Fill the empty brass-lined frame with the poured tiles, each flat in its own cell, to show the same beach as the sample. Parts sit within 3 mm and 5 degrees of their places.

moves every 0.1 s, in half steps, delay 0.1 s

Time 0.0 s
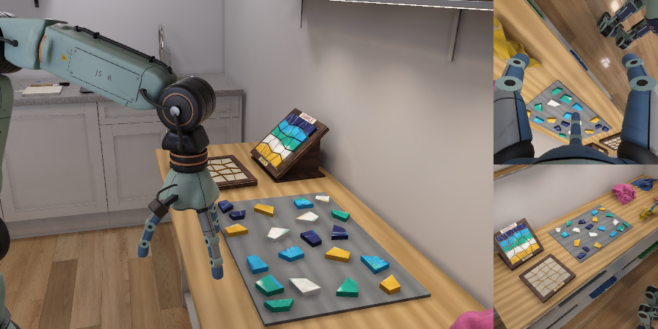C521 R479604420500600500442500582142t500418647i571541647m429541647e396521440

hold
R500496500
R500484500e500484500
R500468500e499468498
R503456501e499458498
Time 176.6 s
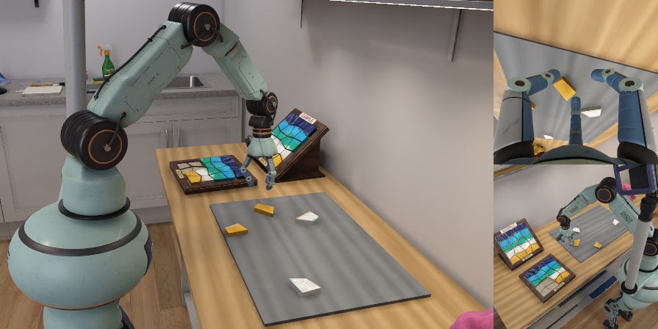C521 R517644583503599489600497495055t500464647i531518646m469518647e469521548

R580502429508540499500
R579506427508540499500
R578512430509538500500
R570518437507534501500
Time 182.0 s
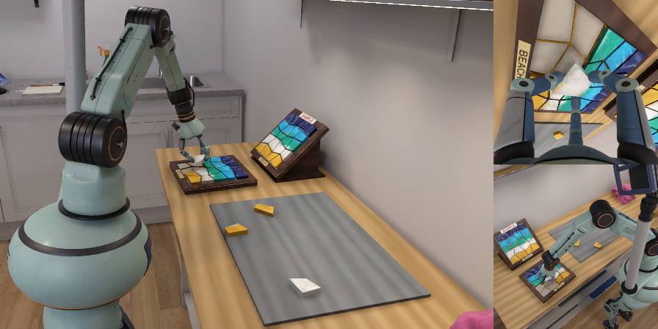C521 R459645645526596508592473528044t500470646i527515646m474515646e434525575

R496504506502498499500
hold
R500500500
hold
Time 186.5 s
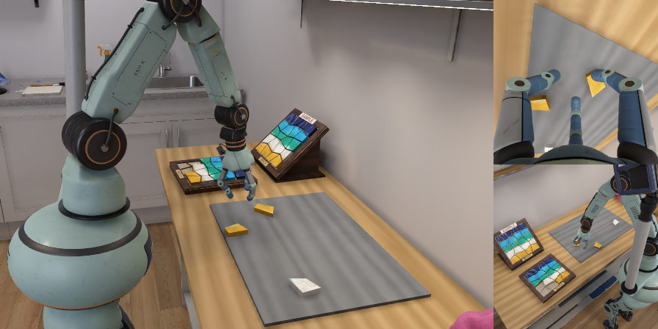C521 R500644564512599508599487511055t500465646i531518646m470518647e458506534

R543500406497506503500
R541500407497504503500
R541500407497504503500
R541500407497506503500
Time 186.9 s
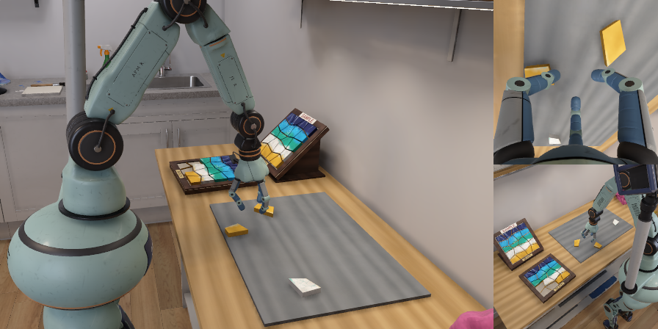C521 R509644544509599506599490508055t500465646i531518646m470518647e463506524

R541500407495506504500
R539500406495506502500
R539500406496506502500
R539500406497506503500
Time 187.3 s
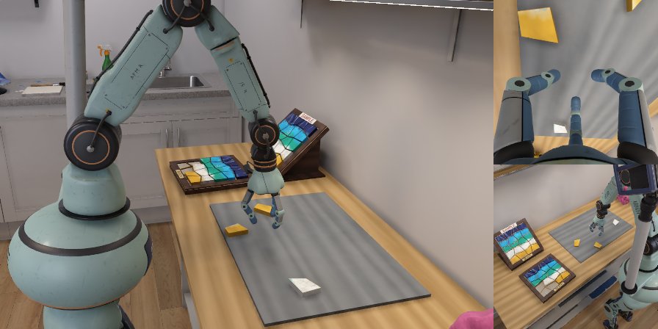C521 R517644523507600504600493503055t500465646i531518646m470518647e467507515

R538500404495506504500
R535500403495506504500
R535500403497506503500
R534502406497504503500
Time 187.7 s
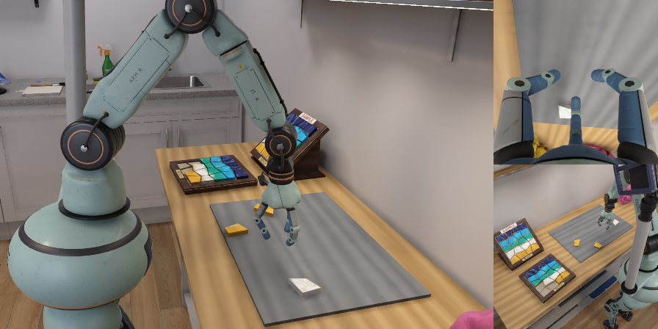C521 R525644501503600503600497499055t500465646i531518646m470518647e472509505

R534506406495504502500
R533512404495506502500
R528518417497506503500
R523522430
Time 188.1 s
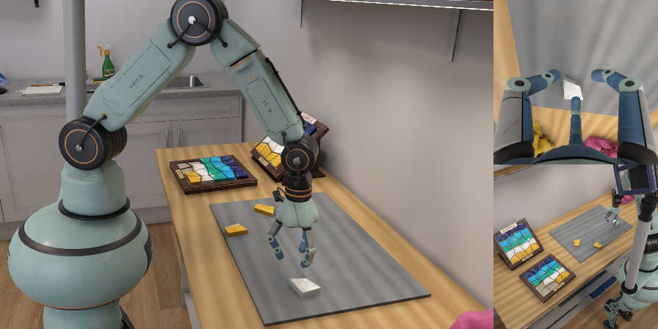C521 R532646480501600501600499495055t500465646i531518646m470518647e477515495

R516522449498502501500
R511516466
R505510482498502501500
R504504494
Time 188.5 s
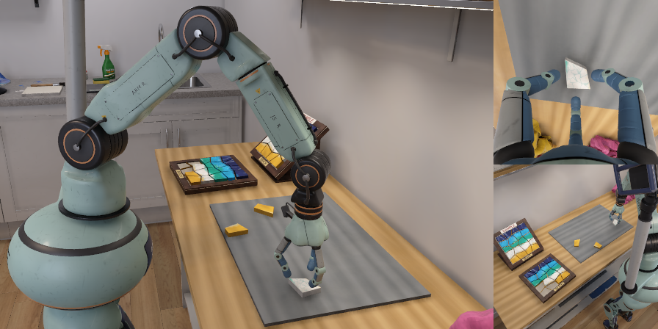C521 R535650470499600501600501494055t500465646i531518646m470518647e482520488

R501502497
hold
hold
hold
R499510503498500496500
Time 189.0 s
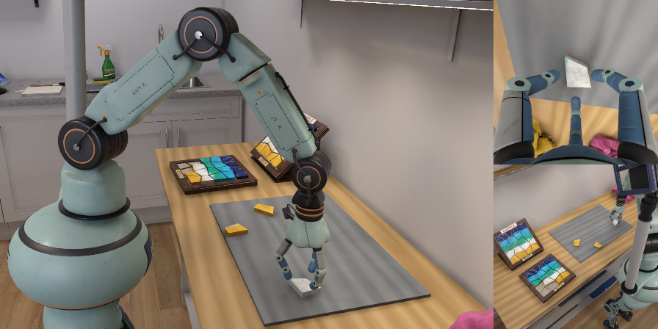C521 R535650470499600500600501493055t500465646i531518646m470518647e482521488

R498520505
R497524503499502498500
R501524502t500505500i496497500m504497500
R502518499
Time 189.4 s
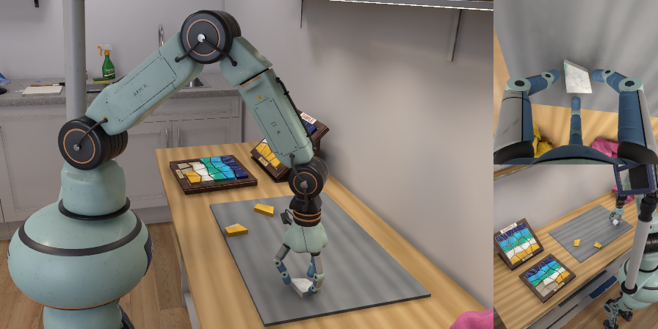C521 R535655470501600499600499492054t500465646i531518646m470518647e483522488

R500510500t500505500m504497500
R500504500t500505500i496498500m505498500
Rt500505500i496498500m502499500
Rt500501499i498499499m503499499
Rt500504498i494496497m507496497
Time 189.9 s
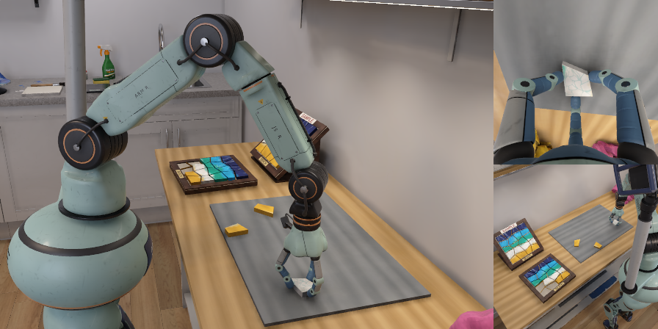C521 R535657470501600499600499492044t500471647i527515647m474515647e485524487

Rt500505498i493496497m508495497
R500498500
R500484500m507497498
R499472503500498500500i493496498m506499498
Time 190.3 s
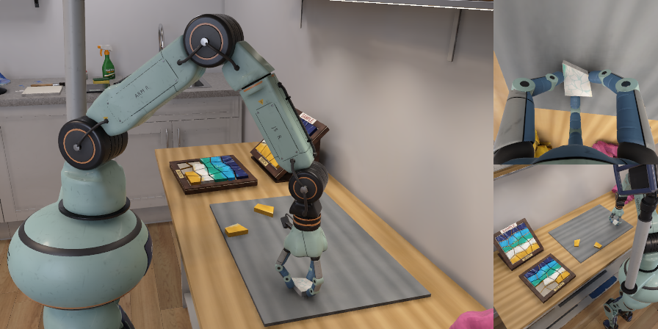C521 R535657470501600499600499492042t500472646i526515646m475513646e485524487

R492466517500492500500
R484464533499484498500
R472466559499472498500
R461470584501462497500
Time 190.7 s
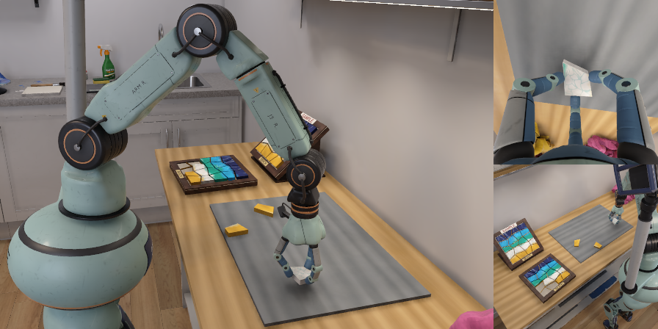C521 R534650474502600499600498498041t500472646i527515646m475513646e480518490

R453476605501452497500
R447482616501446497500
R444492620501444497500
R446498619501444497500
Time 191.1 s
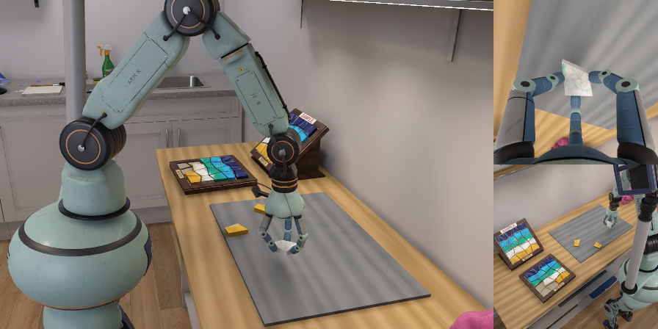C521 R524644496505600500594495533041t500473646i526515646m476513645e472509502

R446500619500442496500
R445500621500442496500i494494498m504499500
R444500624498444496500
R444500624498444496500
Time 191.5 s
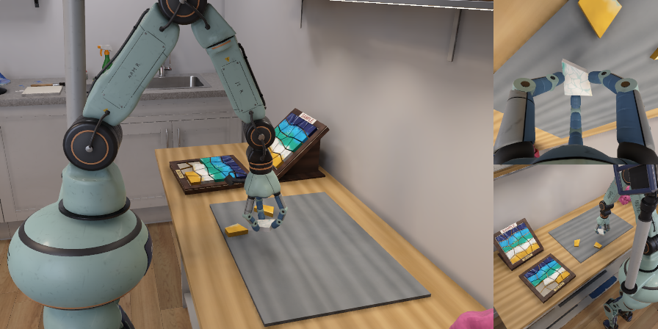C521 R512644522508600502571493570040t500473646i526515646m477513645e465505514

R446500623498442496500
R445502621498442496500
R445502621498444496500
R443500622498444496500
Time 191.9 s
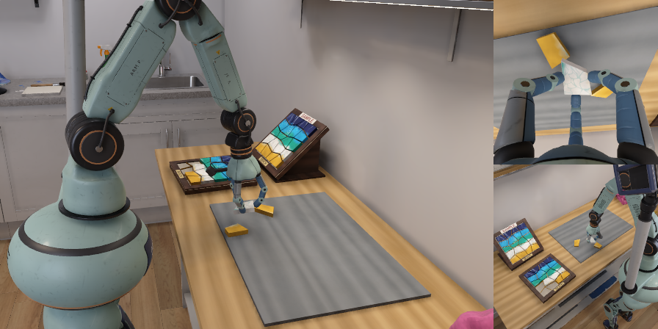C521 R501644549510599503535494593040t500472646i526514646m477514646e459504527

R445500621498444496500
R444500624498442496500
R446502623498444495500
R444502624496444495500
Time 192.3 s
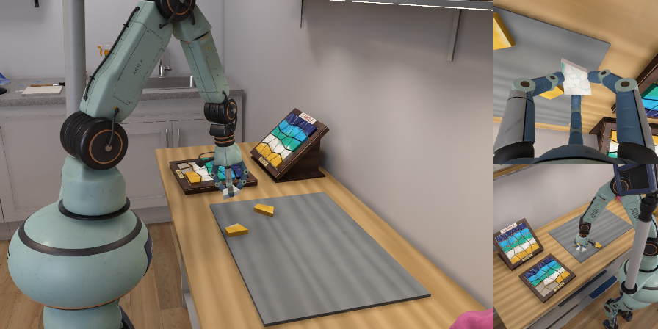C521 R489644576512599505492496600040t500472646i526514646m477514646e453506540

R446500623496444495500
R447500621496444495500
R445500621495442494500
R445500621495444494500m502498499
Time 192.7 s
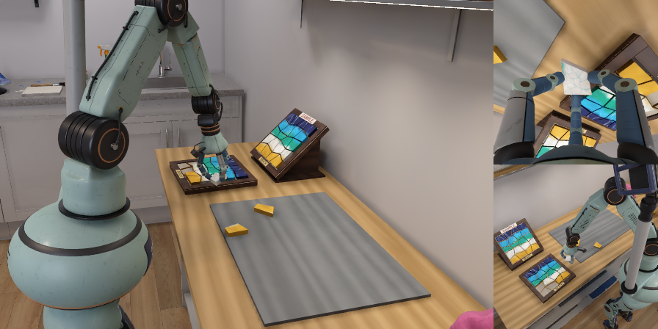C521 R477644603514599506451502587039t500472646i525514646m477514646e447510554

R443500622495444494500
R445502621495444494500
R446500619495444494500
R446500619492444493500
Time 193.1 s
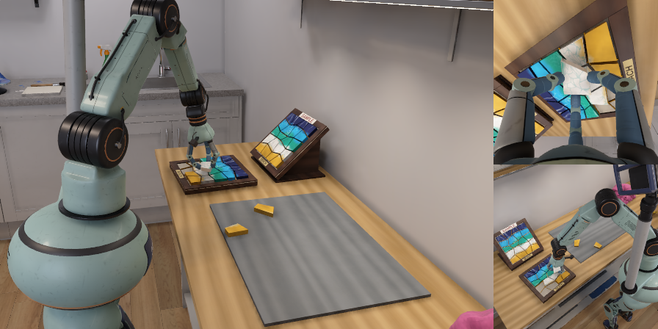C521 R466644630516598507420509559039t500472646i525514646m477513646e440519567

R453502605493452494500
R459504589496460495500
R471508566498470496500
R481512541498480496500
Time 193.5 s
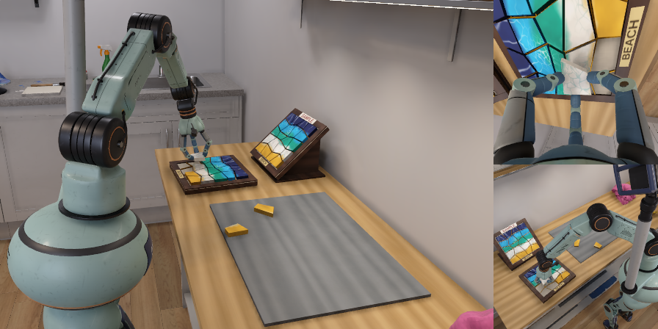C521 R455644653518598507404515525038t500472646i524513646m477513646e433530579

R490508522499490498500
R496504511502496499500
hold
Rm502498499
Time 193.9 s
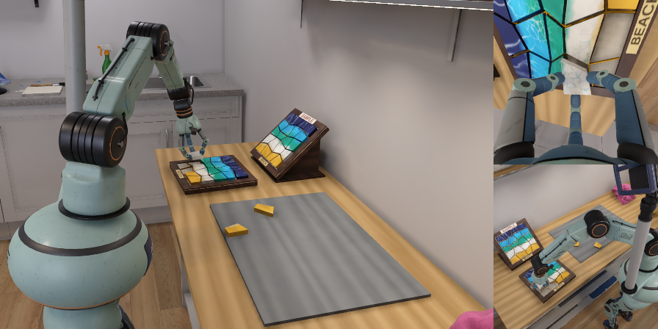C521 R453646660518598508403517515038t500473646i524513646m477513646e431535583

Ri496497498
hold
hold
R499504503499498498500m502499499
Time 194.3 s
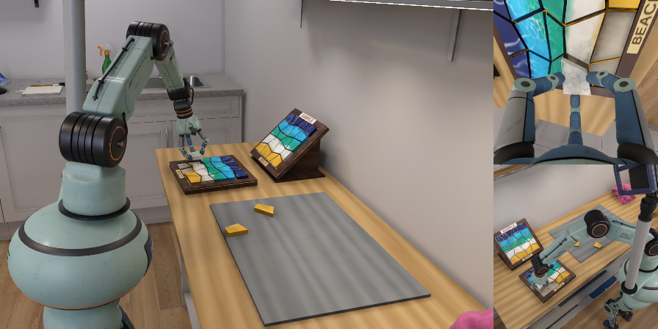C521 R453646660518598509403517515037t500473646i524513645m477512646e432535583

R497508503498498495500
R497512503499498494500
R497514503
R498516501
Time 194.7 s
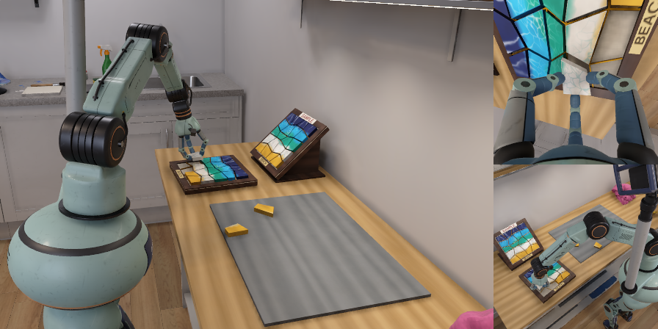C521 R452648660521597508403520514037t500473646i524513645m477512646e431537584

R500518500
R500516500
R500512500i497497499m501500500
R500506500t500501500i499498500
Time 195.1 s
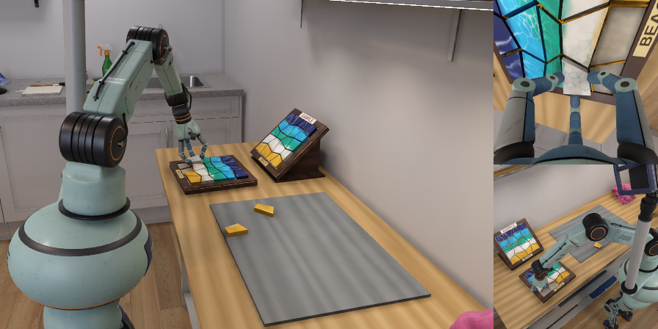C521 R452651660521597508403520513039t500472646i525514645m477512646e431539585

Rt500499500i500499500m499501500
Rt500497500i502500500m497501500
Rt500497499i502501499m496502500
hold
